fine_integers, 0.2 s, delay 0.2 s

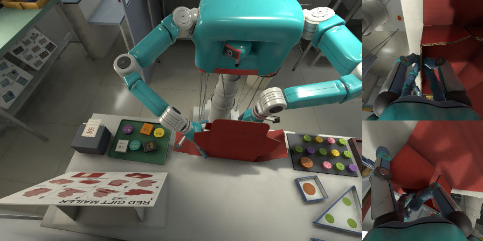R 480 -130 36, 1 69 -72, -100 2 1, 126, tips 0 -78 121, -17 0 79, 0 91 113, -66 0 123. L 415 25 52, -4 -21 -98, 71 68 -17, 1, tips 0 5 121, 9 0 122, 0 -10 122, -5 0 123. Base. Camera 815 -180 732, -52 -9 -85, -11 99 -4
48004,-12972,3643,-17549,17952,7072,12610,0,-7818,12131,-1726,0,7928,0,9077,11250,-6625,0,12335,41541,2502,5160,11931,28398,-3213,128,0,494,12133,906,0,12239,0,-974,12163,-524,0,12300,0,0,0

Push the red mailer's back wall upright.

47949,-12899,3571,-17582,17941,7097,12559,0,-7985,11938,-1719,0,7956,0,7909,11998,-6565,0,12258,41509,2577,4730,11919,28481,-3160,0,-300,-2202,9681,-1692,-200,10337,-700,2225,9463,3570,0,6403,0,0,-1
